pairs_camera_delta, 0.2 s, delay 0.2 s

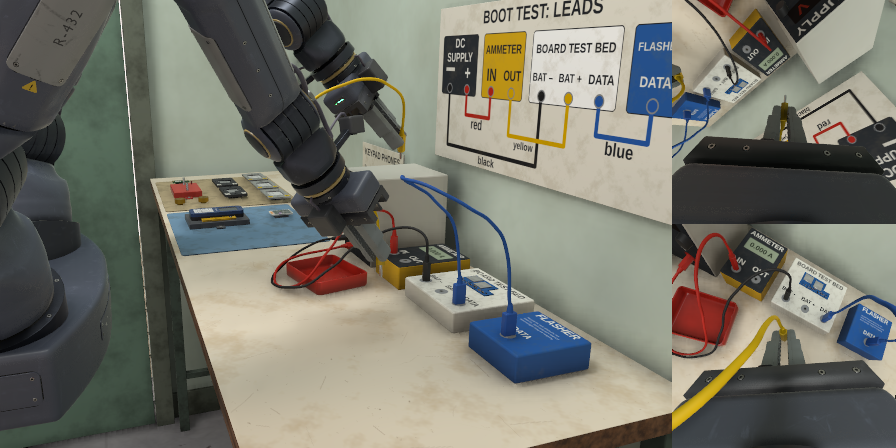R 53 35 816, 52 67 53, 75 -5 -66, 9. L 88 -129 916, 64 68 36, 27 -63 73, 9. Base. Camera 341, 0 -97 -26

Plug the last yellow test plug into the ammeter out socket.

R: position x=+39 y=-9 z=+11 rotation rx=+12.6 ry=+3.0 rz=+1.8 grip=-9 | L: position x=+25 y=+53 z=+5 rotation rx=-16.8 ry=-5.6 rz=-2.6 grip=-9 | base forward=+0 left=+0 turn_left=+0.0
